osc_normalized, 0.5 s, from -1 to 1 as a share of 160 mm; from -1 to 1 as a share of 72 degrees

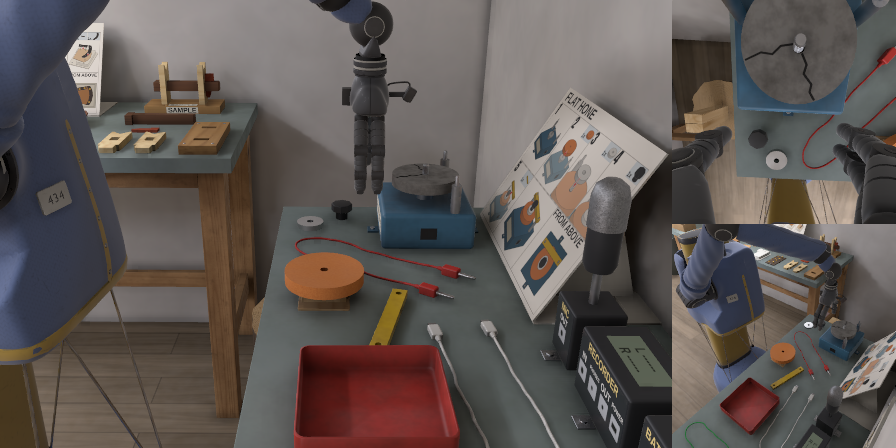R 645 207 124, 0 0 -100, 14 -99 0, 136, tips 0 -80 177, 15 78 178, -15 78 178. Base. Camera 773 -1031 538, -14 91 -39, 99 15 0

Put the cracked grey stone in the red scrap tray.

[0.313, 0.019, 0.143, 0.000, 0.000, 0.000, -0.79, 0.000, 0.000, 0.000, 0.000, 0.000, 0.000, 0.000, 0.000, 0.000, 0.000, 0.000, 0.000]
